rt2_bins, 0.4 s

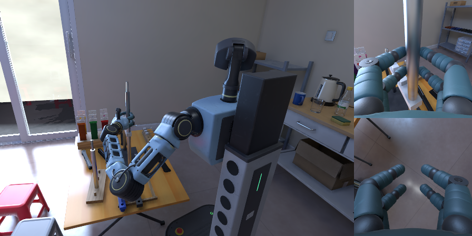R 499 -373 697, 40 17 -90, 39 -92 0, 24, tips 19 -20 131, 19 20 131, -19 20 131, -19 -20 131. L 515 253 822, 72 -70 -2, -70 -72 0, 16, tips 19 16 130, 19 -16 130, -19 -16 130, -19 16 130. Base. Camera -504 652 1303, 74 -53 -40, -56 -83 6

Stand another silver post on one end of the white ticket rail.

0 128 128 128 128 128 128 201 128 128 128 128 128 128 128 128 128 128 128 128 128 128 128 128 128 128 181 128 140 129 128 112 131 128 113 131 128 143 131 128 128 128
